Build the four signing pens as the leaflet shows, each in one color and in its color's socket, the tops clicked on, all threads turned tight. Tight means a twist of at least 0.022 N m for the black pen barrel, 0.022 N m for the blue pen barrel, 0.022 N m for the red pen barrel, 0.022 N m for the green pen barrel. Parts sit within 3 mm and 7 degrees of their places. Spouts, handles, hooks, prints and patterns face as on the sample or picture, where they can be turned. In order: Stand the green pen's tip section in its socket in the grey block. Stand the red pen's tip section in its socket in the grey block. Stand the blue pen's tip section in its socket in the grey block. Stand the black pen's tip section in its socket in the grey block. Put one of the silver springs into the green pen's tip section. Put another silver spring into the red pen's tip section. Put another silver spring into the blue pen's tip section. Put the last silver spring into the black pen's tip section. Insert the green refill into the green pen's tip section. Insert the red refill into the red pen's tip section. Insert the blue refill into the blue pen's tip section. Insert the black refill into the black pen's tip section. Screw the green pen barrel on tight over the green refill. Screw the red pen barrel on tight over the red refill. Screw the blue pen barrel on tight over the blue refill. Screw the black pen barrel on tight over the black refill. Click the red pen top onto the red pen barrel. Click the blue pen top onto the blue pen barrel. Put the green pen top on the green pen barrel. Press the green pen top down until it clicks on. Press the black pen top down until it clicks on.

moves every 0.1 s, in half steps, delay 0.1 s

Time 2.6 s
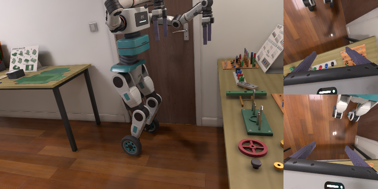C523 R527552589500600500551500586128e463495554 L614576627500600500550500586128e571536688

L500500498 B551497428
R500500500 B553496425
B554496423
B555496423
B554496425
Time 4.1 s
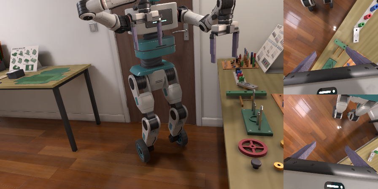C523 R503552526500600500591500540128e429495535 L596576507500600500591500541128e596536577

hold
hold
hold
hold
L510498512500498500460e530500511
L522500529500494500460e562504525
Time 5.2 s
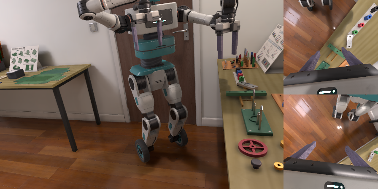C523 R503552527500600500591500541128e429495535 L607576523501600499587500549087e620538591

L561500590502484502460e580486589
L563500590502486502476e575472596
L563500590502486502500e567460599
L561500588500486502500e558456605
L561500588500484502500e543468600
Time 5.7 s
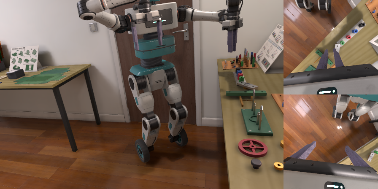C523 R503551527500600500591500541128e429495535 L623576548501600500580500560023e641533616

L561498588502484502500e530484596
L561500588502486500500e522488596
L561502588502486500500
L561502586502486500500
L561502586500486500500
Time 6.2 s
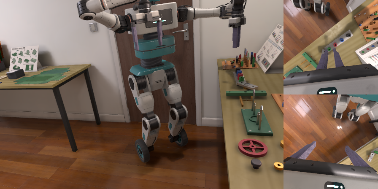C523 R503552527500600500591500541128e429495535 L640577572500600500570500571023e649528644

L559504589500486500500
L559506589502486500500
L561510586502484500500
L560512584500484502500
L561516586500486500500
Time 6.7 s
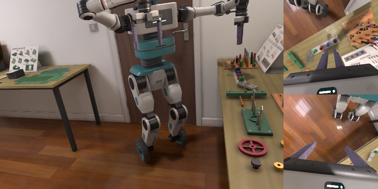C523 R503551527500600500591500541128e429495535 L656578596500600500560500580023e647523670

L559522587502486500500
L558526583502486500500
L555536579500486500500
L550548574500486500500
L539556556500486498500
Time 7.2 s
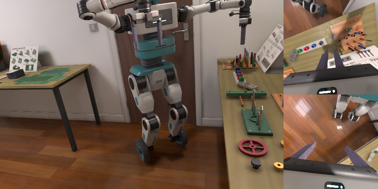C523 R503551527500600500591500541128e429495535 L672585619499600500548501587023e640516687

L527558536500488498500
L513546518
L503530506502498500500
L500518500
L500510498
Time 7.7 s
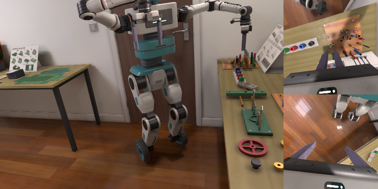C523 R503551527500600500591500541128e429495535 L678598629500600500541500591023e638514690

hold
hold
L500502500
hold
hold
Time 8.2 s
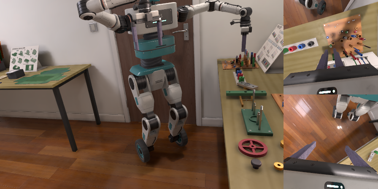C523 R503551527500600500591500541128e429495535 L678599628500600500541500591023e638515689

hold
L498506502
L498516502
L500532502
L500546502
L500556502
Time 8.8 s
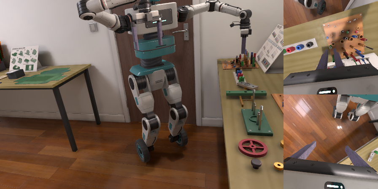C523 R503551527500600500591500541128e429495535 L678606629500600501541500591023e639515688

L500560498
L498556498
L500548500
L500532500
L500518500
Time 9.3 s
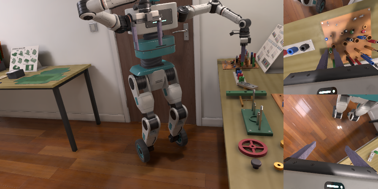C523 R503551527500600500591500541128e429495535 L678619629500600500541500591023e641518685

L500508500
hold
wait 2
L500500500500498500478
hold
hold
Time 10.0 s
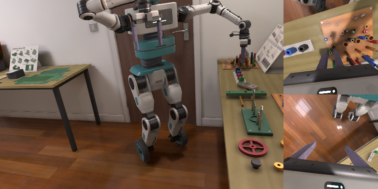C523 R503551527500600500591500541128e429495535 L678621629500600500540500592023e641518684

hold
hold
hold
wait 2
L500486498
L497470492
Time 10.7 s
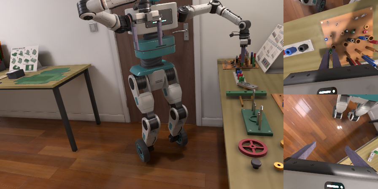C523 R503551527500600500591500541128e429495535 L678621629500600500540500592012e641518684

L487452474
L475442452500498500500
L467448431500496500500
L460462418
L457474412500498500500
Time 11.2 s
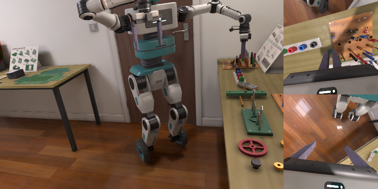C523 R503551527500600500591500541128e429495535 L672608617500600500539500592012e643520681

L455480411500496500500
L455486409
L455490409498496500500
L455492409e515524426
L457492408500498500500
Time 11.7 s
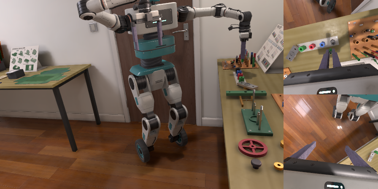C523 R503551527500600500591500541128e429495535 L660603592500600500536500593012e648528663

L457492408500498500500
L455496409500496500500
L455500409
L458508414498498500500
L464520427498498500500
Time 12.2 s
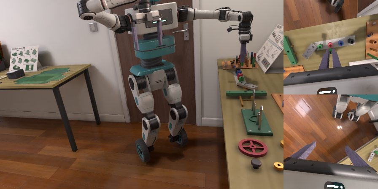C523 R503551527500600500591500541128e429495535 L648602567500600500533500594012e648535639

L474528446498498498500
L484530470
L496524491
L500516500500498500500
L500510502
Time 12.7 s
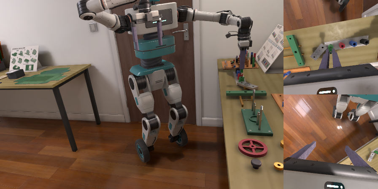C523 R503551527500600500591500541128e429495535 L643609557500600500532500595012e645538632

hold
L500502500
hold
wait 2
L502508498
L504516497
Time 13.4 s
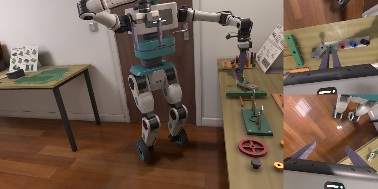C523 R503551527500600500591500541128e429495535 L643610557500600500531500595012e645539632

L502520498e499500496
L500520500
L500514500
L500508500
L502504500
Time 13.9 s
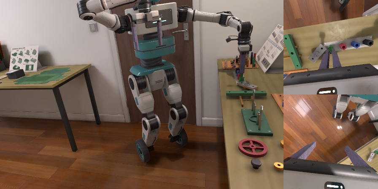C523 R503551527500600500591500541128e429495535 L643615556500600500531500595012e645540631

hold
L500502500
hold
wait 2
L500500502
hold
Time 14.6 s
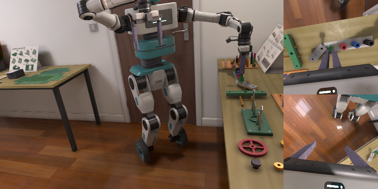C523 R503551527500600500591500541128e429495535 L643615556500600500531500595012e645540631

L500502502
hold
L500502500
L500504500
L498506500
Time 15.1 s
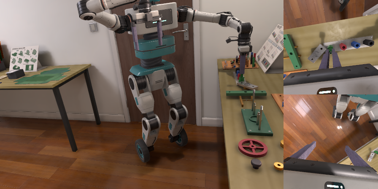C523 R503551527500600500591500541128e429495535 L643616557500600500531500595012e645540631

L500508500
L500510500
L500510500
L500508500
L500508500
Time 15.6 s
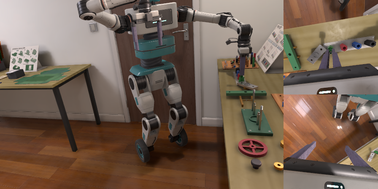C523 R503551527500600500591500541128e429495535 L643618557500600500531500595012e645541631

L500510500
L500510500
L500510500
L500510500
hold
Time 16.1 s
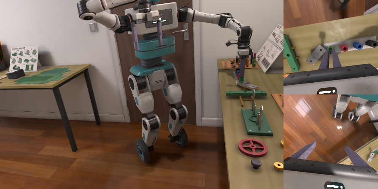C523 R503551527500600500591500541128e429495535 L643621556500600500531500595012e644542631

L500502500
hold
hold
L500500502500500500510
hold
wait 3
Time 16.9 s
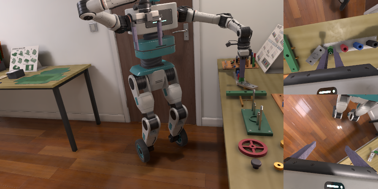C523 R503551527500600500591500541128e429495535 L643621557500600500531500595022e644542631

hold
L500500498
hold
hold
hold
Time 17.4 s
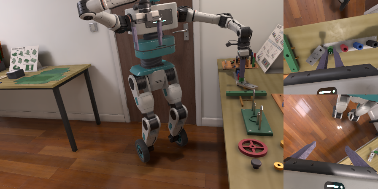C523 R503551527500600500591500541128e429495535 L643621557500600500531500595022e644542631

L500498500
L500484500
L500462502
L501432506
L506412513500502500500
L518416541500504502500
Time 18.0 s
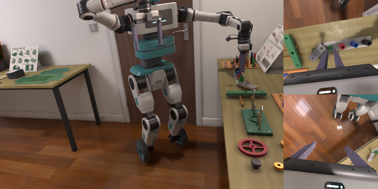C523 R503551527500600500591500541128e429495535 L644608558501600499532500595022e646537633

L531436569500506502500
L541462588500506500500
L544482598502506500500
L543498602502506502500
L543506602502506502500
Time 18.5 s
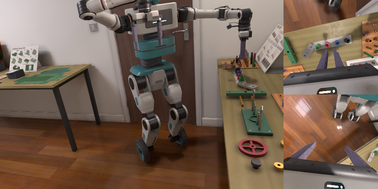C523 R503551527500600500591500541128e429495535 L653598579500600499537500593022e649531652

L545508600500506500500
L545508600500506500500
L545508601502506500500
L543508602502506500500
L545506600500504500500
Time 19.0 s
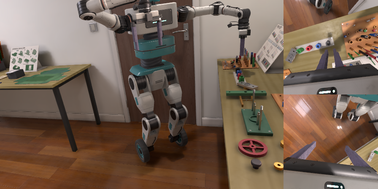C523 R503551527500600500591500541128e429495535 L666600610500600500543500590022e643520680

L545506600500504502500
L545508600500506502500e469476554
L545508601500506500500
L545508600500506498500
L543508602502506500500
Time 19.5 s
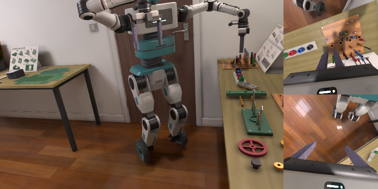C523 R503551527500600500591500541128e429495535 L677602635500600499547501588022e636514693

L545508600502506500500
L545510600502506500500
L545514600500506500500
L542520598500506500500
L537530581500506498500
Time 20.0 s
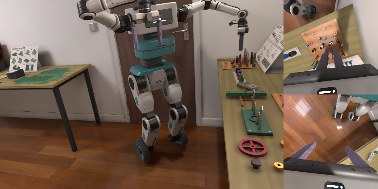C523 R503552527500600500591500541128e429495535 L689605662499600499552501586022e630510699

L528536562502504498500
L517534536
L506528513502502500500
L500516502
hold
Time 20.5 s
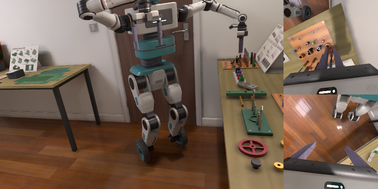C523 R503551527500600500591500541128e429495535 L694613674500600500554500584022e631512698

hold
hold
L500506500
L500514500
L500524500
L500530500
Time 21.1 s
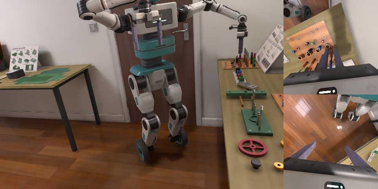C523 R503551527500600500591500541128e429495535 L694616674500600500554500584022e632513697

L500526500
L502516498
L500508500
L500502500
hold
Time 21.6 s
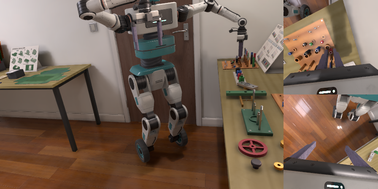C523 R503551527500600500591500541128e429495535 L694621674500600500554500584022e634514696

hold
L500500500500500500478
hold
hold
hold
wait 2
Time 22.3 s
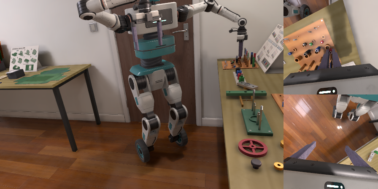C523 R503551527500600500591500541128e429495535 L694621674500600500554500584012e634514696

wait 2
L500484500
L500464500
L498438500500498500500
L497416494e474484527
L490404481500496500500
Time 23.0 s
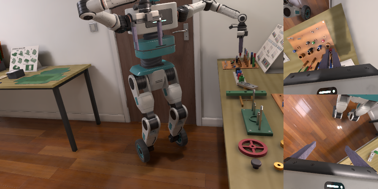C523 R503551527500600500591500541128e429495535 L694610674500600500553499584012e631512698

L483408464500494500500
L473426444500494502500
L466446425498494502500
L461470412498494502500
L458486404500494502500
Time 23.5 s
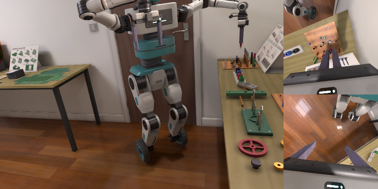C523 R503551527500600500591500541128e429495535 L686590657500600500548500587012e628507702

L456498402500494500500
L456504404498494500500
L456504404498494500500
L456504404500494502500
L456504404500494500500
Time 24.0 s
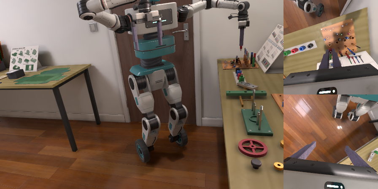C523 R503551527500600500591500541128e429495535 L675590630500600501543500590012e635511693

L456504404498494500500
L456504404498494500500
L458504404500494500500
L458504404500494500500
L458502404498494500500
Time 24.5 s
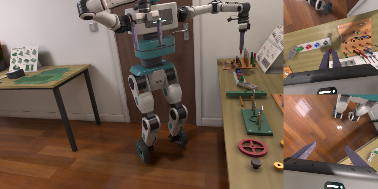C523 R503551527500600500591500541128e429495535 L664591606500600500539499592012e643519681

L456504406498494500500
L456508406498494500500e517536414
L458514406500494500500e510532413
L461522410500494500500e504534412
L467548429498494500500e498532435
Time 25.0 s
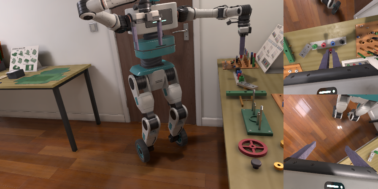C523 R503551527500600500591500541128e429495535 L651594578500600501532500595012e649532653

L477570453498496498500e495532460
L490578477e494526481
L497572494500500500500e495522495
L500552500e497512496
L500532500e498508500
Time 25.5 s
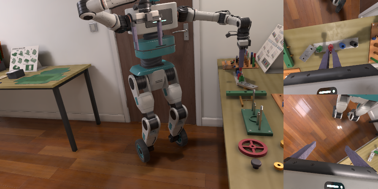C523 R503551527500600500591500541128e429495535 L648612572500600500531500595012e647539646

L502516500
L500508502
L500504500
hold
L500502500
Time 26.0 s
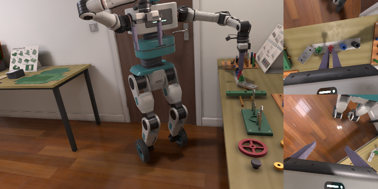C523 R503551527500600500591500541128e429495535 L648615572500600500531500595012e647540646

hold
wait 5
L500502500
hold
L500504500
L500506500
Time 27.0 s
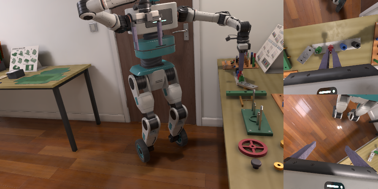C523 R503551527500600500591500541128e429495535 L648615572500600500531500595012e647540646

L500508500
L500508500
L500510500
L500510500
L500508500
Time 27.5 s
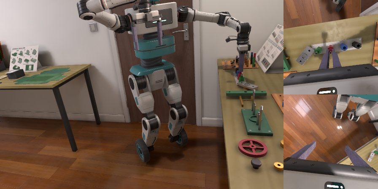C523 R503551527500600500591500541128e429495535 L648618572500600500531500595012e647541646

L500508500
L500510500
L500510500
L500508500
L500506500
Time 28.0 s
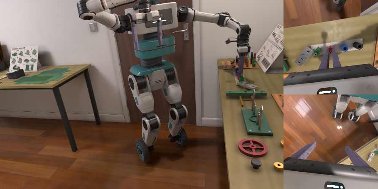C523 R503551527500600500591500541128e429495535 L648620572500600500531500595012e647542646

L500504500
hold
hold
L500500500500500500510
hold
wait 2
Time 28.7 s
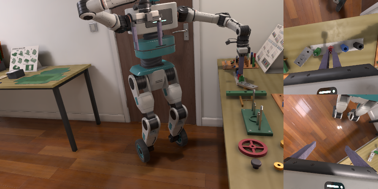C523 R503551527500600500591500541128e429495535 L648621572500600500531500595012e647542646

hold
hold
hold
hold
hold
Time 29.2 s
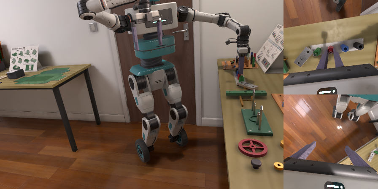C523 R503551527500600500591500541128e429495535 L648621572500600500531500595022e647542646

hold
hold
hold
hold
L500484500
